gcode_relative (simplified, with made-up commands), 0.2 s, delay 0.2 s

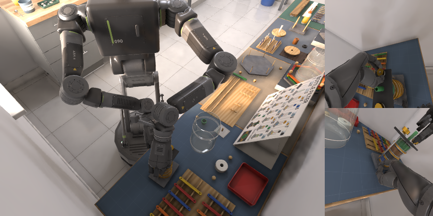R 432 97 10, 20 5 -98, 96 20 20, 0, tips 32 78 95, 29 110 121, 6 40 64, -10 37 59, -22 37 54. L 582 84 169, 0 0 -100, -96 27 0, 18, tips 15 -31 123, 24 -64 125, 7 -63 125, -10 -41 59, -21 -40 54. Base. Camera 865 92 893, -61 4 -79, 9 100 -2

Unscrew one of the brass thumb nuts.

T1 G91 G1 X-0.1 Y-0.3 Z0.1
T2 G91 G1 X-0.2 Y0.5 Z0.2 A0.1 B0.3 C21.3 S3.2
T2 M100 (ring) -0.9 -0.6 -0.3
T2 M100 (little) -0.4 -1.0 -0.7
